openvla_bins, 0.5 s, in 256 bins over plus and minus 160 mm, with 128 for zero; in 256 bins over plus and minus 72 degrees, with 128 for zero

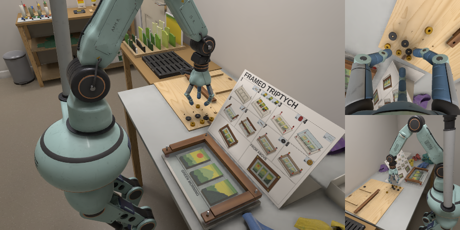R 116 -65 1051, 1 81 58, 91 -25 33, 53, tips 0 -35 146, 30 17 146, -30 17 147. Base. Camera 1478, -1 -81 -59

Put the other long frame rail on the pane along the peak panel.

131 77 209 128 129 128 95 128 128 128 128 128 128 128 128 128 128 128 128
